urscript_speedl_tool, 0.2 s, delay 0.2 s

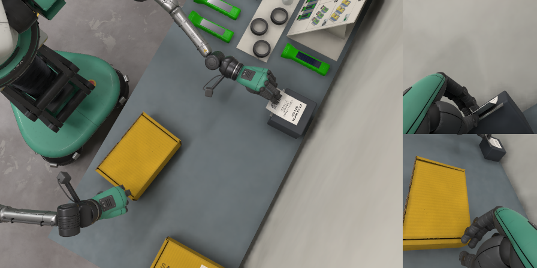R -251 1192 27, -15 99 4, 92 12 38, 10, tips 15 34 124, 23 60 125, 6 60 125, -10 40 66, -22 39 59. L 230 1249 329, 72 57 -39, -50 82 28, 0, tips 15 -40 123, 23 -52 125, 6 -52 125, -10 -42 56, -22 -41 51. Base. Camera 1339, 0 99 17, 100 0 0

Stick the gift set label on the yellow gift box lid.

speedl(in_tool([0.000, 0.000, 0.000, 0.00, 0.00, 0.00]), a=5) # right
rq_move(227) # right
set_thumb([0.000, 0.000, 0.000]) # right
set_index([0.000, 0.000, 0.000]) # right
set_middle([0.000, 0.000, 0.000]) # right
set_ring([0.000, 0.000, 0.000]) # right
set_little([0.000, 0.000, 0.000]) # right
speedl(in_tool([0.008, -0.108, -0.210, 0.00, 0.00, 0.00]), a=5) # left
rq_move(255) # left
set_thumb([0.000, 0.000, 0.000]) # left
set_index([0.000, 0.000, 0.000]) # left
set_middle([0.000, 0.000, 0.000]) # left
set_ring([0.000, 0.000, 0.000]) # left
set_little([0.000, 0.000, 0.000]) # left
set_base([0.000, 0.000, 0.00])
